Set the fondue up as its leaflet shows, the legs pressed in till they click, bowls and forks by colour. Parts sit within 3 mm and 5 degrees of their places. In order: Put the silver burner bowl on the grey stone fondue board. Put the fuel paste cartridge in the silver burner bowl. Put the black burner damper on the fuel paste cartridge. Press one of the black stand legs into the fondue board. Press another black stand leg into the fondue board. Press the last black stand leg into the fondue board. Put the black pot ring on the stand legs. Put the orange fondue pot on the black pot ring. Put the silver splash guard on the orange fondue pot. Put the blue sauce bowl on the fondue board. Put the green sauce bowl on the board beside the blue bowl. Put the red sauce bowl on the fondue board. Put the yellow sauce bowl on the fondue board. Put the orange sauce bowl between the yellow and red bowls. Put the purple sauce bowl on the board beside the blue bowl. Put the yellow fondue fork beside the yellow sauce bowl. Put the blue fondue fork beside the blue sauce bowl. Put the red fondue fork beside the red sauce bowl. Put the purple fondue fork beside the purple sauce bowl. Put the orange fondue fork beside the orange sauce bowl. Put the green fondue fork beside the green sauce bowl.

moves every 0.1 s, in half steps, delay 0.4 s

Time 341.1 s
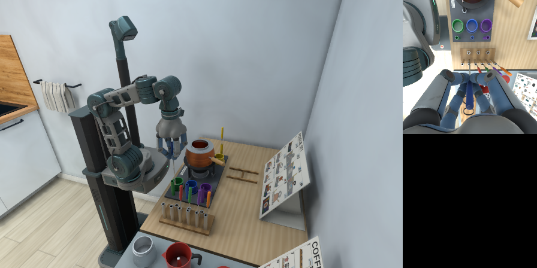C529 R476620425500600499546499411006t500487657i512500657m500512657r487500657e410577443

R511558525
R505554507
R500538500
hold
R500502500
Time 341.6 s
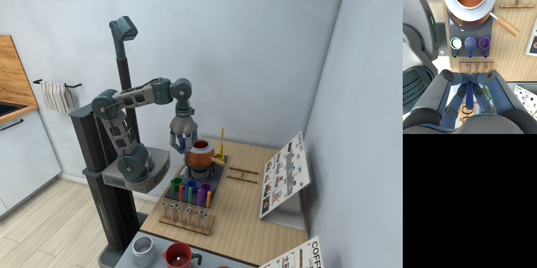C529 R484631442499600500546500411006t500487657i512500657m500512657r487500657e413577441

hold
hold
R500502500
R500506498
R502508498
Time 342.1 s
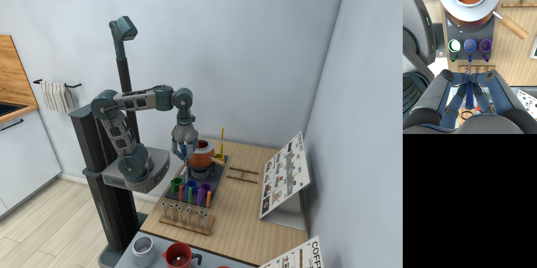C529 R484637442500600500546500411006t500487657i512500657m500512657r487500657e412577440

R502508500
R500508500
R500508500
R500508500
R500510500
hold
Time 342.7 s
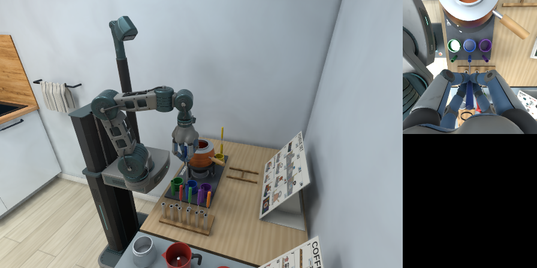C529 R484639442500600500546500411006t500487657i512500657m500512657r487500657e412577441

hold
R500504500
R500518500
R500536502
R500550502
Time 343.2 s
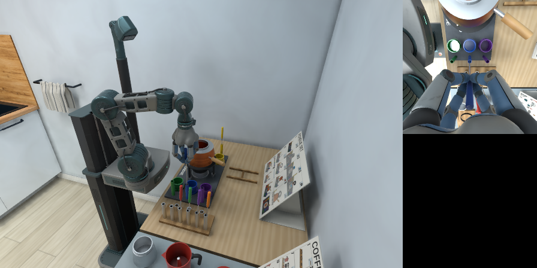C529 R484641442500600500546500411006t500487657i512500657m500512657r487500657e412577441

R500558500
R498560500
R498556500
R500542502
R500530500498500500500
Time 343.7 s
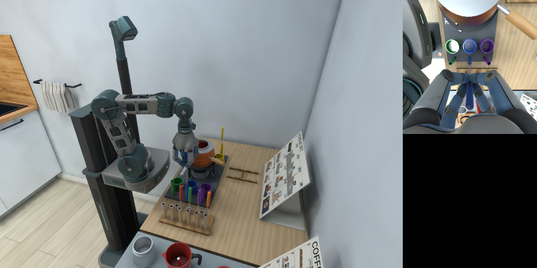C529 R484650442500600500546500411006t500487657i512500657m500512657r487500657e413577440

R500516500
hold
hold
hold
Rt500507496i486500492m500486492r514500492
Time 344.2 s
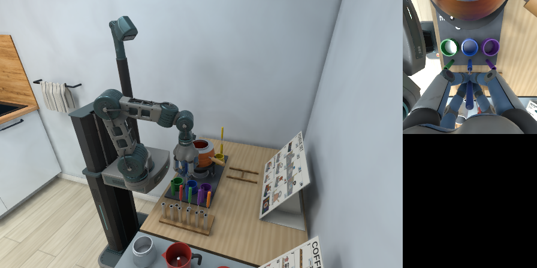C529 R484662442499600499546500411006t500487657i512500657m500512657r487500657e415577440

Rt500503499i495500498m500495498r505500498
Rt500499500i501500500m500501500r499500500
Rt500497500i503500500m500503500r497500500
R500500500t500495500i505500500m500505500r495500500
Rt500492499i508500499m500508499r492500499
Rt500494500m500507500r494500500
Rt500497500i504500500m500504500
Rt500500501r499500500
hold
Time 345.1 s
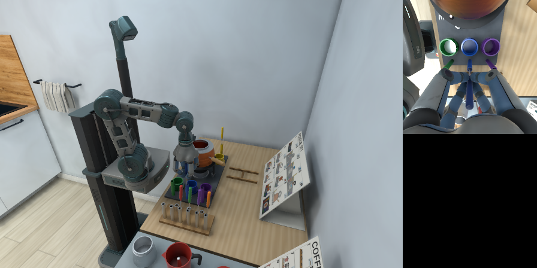C529 R484662442500600499546499411015t500483657i516500658m500516658r483500658e415577440

hold
hold
hold
R500496500
R500478500
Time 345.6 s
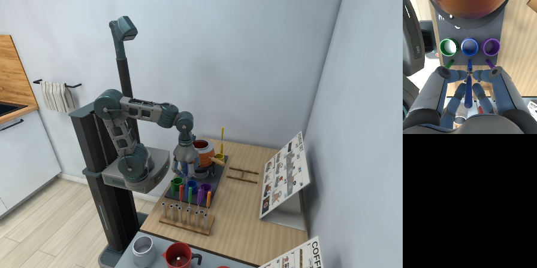C529 R484662442500600499546499411024t500479658i522500657m500521657r478500657e415577440

R500456500e491496496
R500434500502500500500
R500420500
R502410500
R500402500500500500500
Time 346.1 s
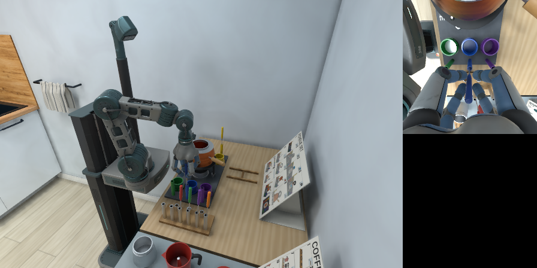C529 R484657442500600499546499411024t500479658i522500658m500521657r478500657e413577440

R499402494
R499408487
R498422479
R497434469
R495452456
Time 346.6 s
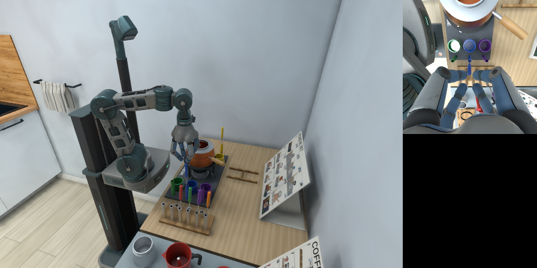C529 R484632442501600500546500411024t500479658i522500658m500521657r478500657e412577440

R494468443
R493486427
R495498417
R498514416
R498530422e510498484
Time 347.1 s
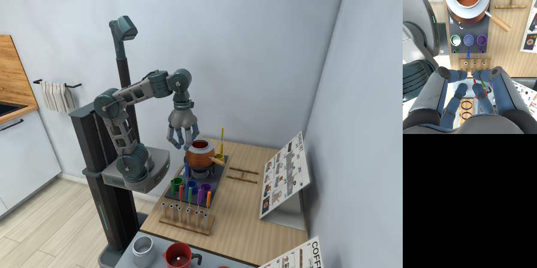C529 R483616432500600500546500411024t500479658i522500658m500521657r478500657e416576442

R499544438
R500554455
R502564472
R501572484
R500564492
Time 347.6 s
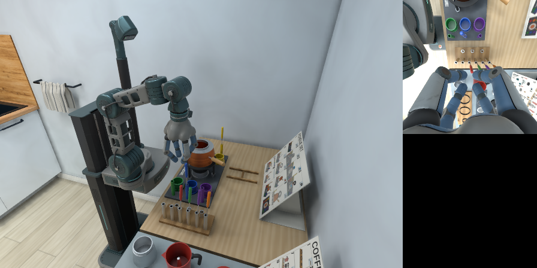C529 R482621412500600500546501411024t500479658i522500658m500521657r478500657e419576440

R498548498
R500526500
R500508500
hold
hold
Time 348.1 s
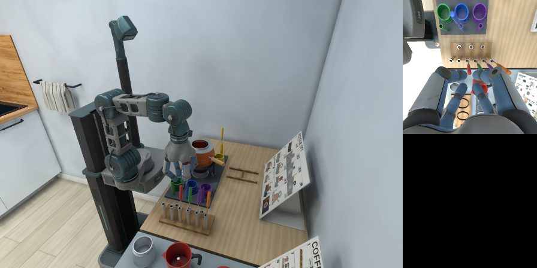C529 R482638407500600500546500411024t500479658i522500658m500521657r478500657e417576439

R498520500
R498542500
R498554500
R496558499502500502500
R496560501501500504500
R496560501503500507500
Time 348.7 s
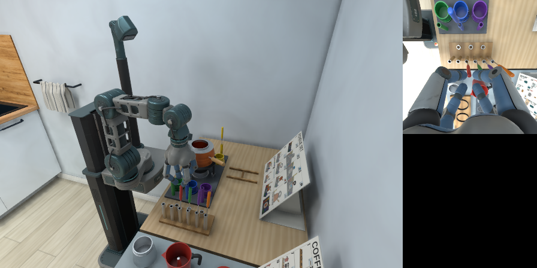C529 R482642407500600500546500411024t500479658i522500658m500521657r478500657e417576439

R498550502503500507500
R498538500501500506500
R498520500
hold
R500498500500500500500
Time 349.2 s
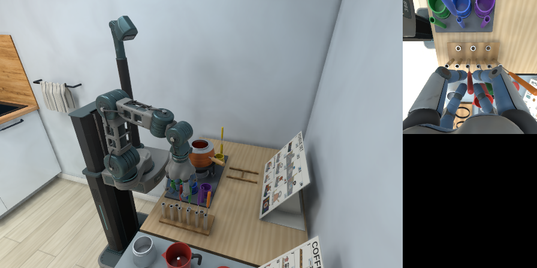C529 R481658407496600502546503411024t500479658i522500658m500521657r478500657e421576437

Rt500505500i495500500m500495500r504500500
hold
Rt500505500i495500500m500495500r504500500
Rt500505500i495500500m500495500r505500500
Rt500505500i495500500m500495500
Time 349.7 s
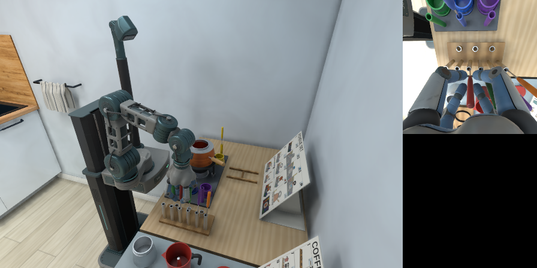C529 R480661407494600502546504411024t500479658i522500658m500521657r478500657e422576436

Rt500506500i495500500m500495500r505500500
Rt500500499i499500500m500499500r505500501
Rr505500500
Rt500507497i492500496m500492496r506500497
Rt500512495i485500492m500485492r511500492
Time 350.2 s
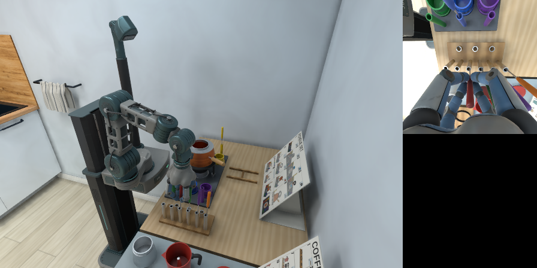C529 R480661407494600502546504411009t500486658i515500658m500514658r485500657e422576437

Ri484500492r511500492
Rr512500493
Ri486500493
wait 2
R498476502499500496500
R496452501497500493500
R491434502498500491500
R493426503500500492500t500511495i485500492m500485492r513500493
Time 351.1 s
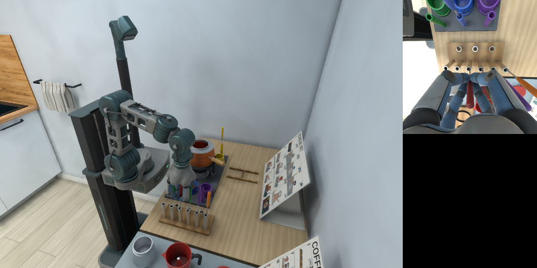C529 R480661407494600502546504411007t500488658i513500658m500513658r487500657e422576436

R493422503499500496500t500512494i483500491m500483491r515500492
R493422503t500513493i481500489m500481489r516500490
R497416505r517500490e497500497
R496412509
R492418519
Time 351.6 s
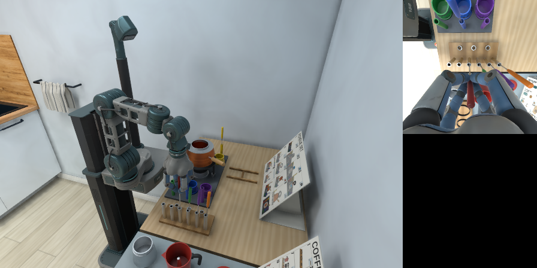C529 R479646408500600500546500411006t500488658i513500658m500513658r487500657e414576440

R494430529
R491444541
R487456552
R486472566
R484488576
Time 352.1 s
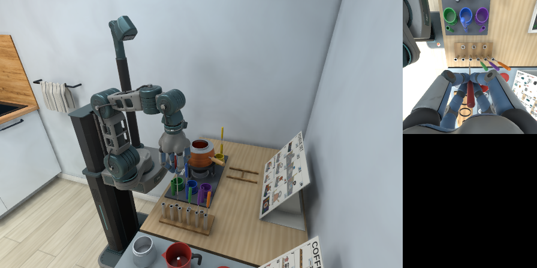C529 R477624411501600500546499411006t500488658i513500658m500513658r488500657e413576441

R483500588
R481504598
R483506605
R487506606
R493506607
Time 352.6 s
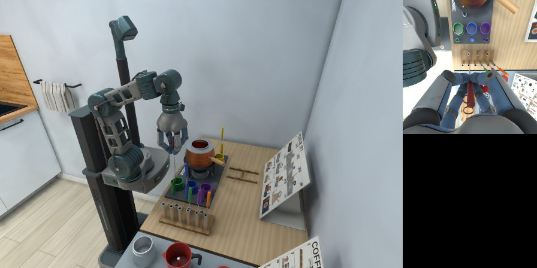C529 R473616428501600499546499411006t500488658i513500658m500513658r488500657e407577443

R497506610e545502452
R502506613e564494461
R504504613
R510502613
R515502612
